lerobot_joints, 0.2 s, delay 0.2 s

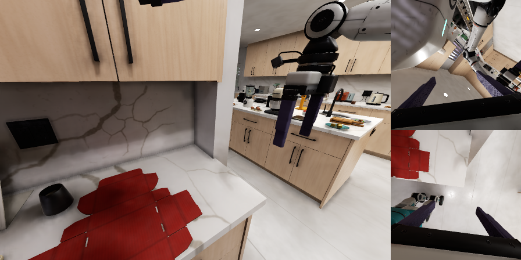R joints 14 135 2 95 136 -102 4, 309 -452 1236, 0 0 -100, 0 -100 0, 128. L joints 129 17 -82 83 23 54 -16, 206 -151 1526, -61 -79 3, 52 -43 -74, 128. Torso joints 379. Base. Head -29 21. Camera 151 -46 1387, 81 -46 -36, -49 -87 0
{"right_j1.pos": 13.7, "right_j2.pos": 134.7, "right_j3.pos": 1.6, "right_j4.pos": 94.5, "right_j5.pos": 135.8, "right_j6.pos": -101.6, "right_j7.pos": 4.4, "right_grip.pos": 100, "left_j1.pos": 129.3, "left_j2.pos": 17.5, "left_j3.pos": -81.8, "left_j4.pos": 83.3, "left_j5.pos": 23.2, "left_j6.pos": 54.0, "left_j7.pos": -16.5, "left_grip.pos": 100, "t1.pos": 379.1, "forward.pos": 0.0, "left.pos": 0.0, "turn_left.pos": 0.0, "pan.pos": -29.4, "tilt.pos": 21.4}

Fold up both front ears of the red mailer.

{"right_j1.pos": 13.7, "right_j2.pos": 134.7, "right_j3.pos": 1.6, "right_j4.pos": 94.6, "right_j5.pos": 135.8, "right_j6.pos": -101.6, "right_j7.pos": 4.4, "right_grip.pos": 100, "left_j1.pos": 125.4, "left_j2.pos": 25.2, "left_j3.pos": -82.8, "left_j4.pos": 94.4, "left_j5.pos": 45.3, "left_j6.pos": 28.0, "left_j7.pos": 14.9, "left_grip.pos": 100, "t1.pos": 379.0, "forward.pos": -0.2, "left.pos": 0.0, "turn_left.pos": 0.0, "pan.pos": -29.4, "tilt.pos": 21.4}
